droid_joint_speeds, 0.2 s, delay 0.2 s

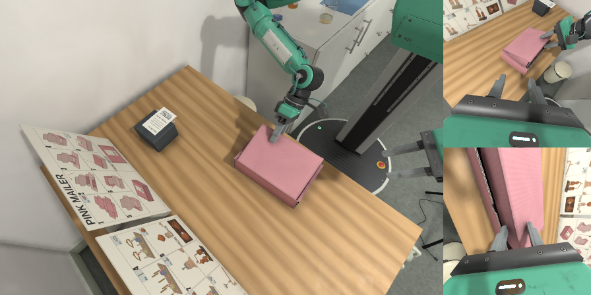R joints 53 54 -80 124 27 -71 -18, 547 -216 111, 59 5 -81, 80 5 59, 43. L joints 109 45 -128 130 41 -27 59, 503 75 233, 39 -59 -70, -83 -56 1, 50. Torso joints 708. Base. Camera 948 -46 770, -33 -37 -87, -68 73 -6

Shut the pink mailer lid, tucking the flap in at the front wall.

[0.25, -0.09, 0.07, -0.19, 1.07, -0.34, -0.39, 0.29, 0.00, 0.01, 0.00, 0.01, -0.01, -0.01, 0.00, 0.55, 0.000, 0.000, 0.000, 0.00]
